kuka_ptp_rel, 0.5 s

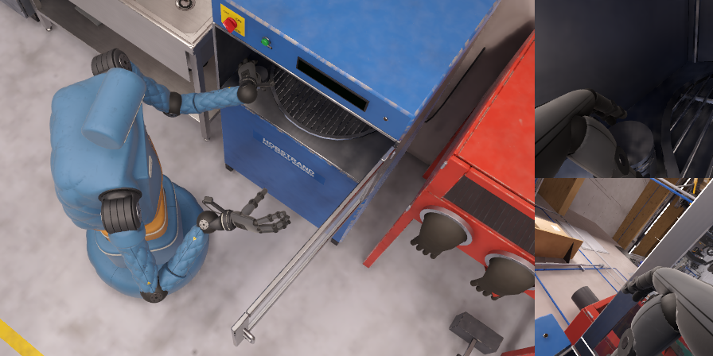R joints 10 33 -11 140 -42 -46 136, 512 -275 1145, 88 43 17, 34 -85 39, 96, tips 17 -13 122, 29 106 124, 6 107 125, -18 107 121. L joints 32 1 -11 94 -52 -107 100, 565 350 856, 39 28 -88, 25 -95 -19, 94, tips 17 9 123, 29 -101 125, 6 -103 125, -18 -103 121. Torso joints 322. Camera 348 -823 2779, 9 36 -93, 99 -15 4

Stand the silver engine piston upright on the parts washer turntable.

L: PTP_REL {A1 -0.39, A2 0.52, A3 -0.37, A4 -1.62, A5 0.95, A6 1.02, A7 1.96}
L: GRIP(91.9)
L: SET_thumb({thumb_x 0.0, thumb_y -2.6, thumb_z 0.2})
L: SET_index({index_x -0.3, index_y 3.6, index_z 0.4})
L: SET_middle({middle_x 0.0, middle_y 2.9, middle_z 0.0})
L: SET_ring({ring_x 0.7, ring_y 3.0, ring_z 0.0})
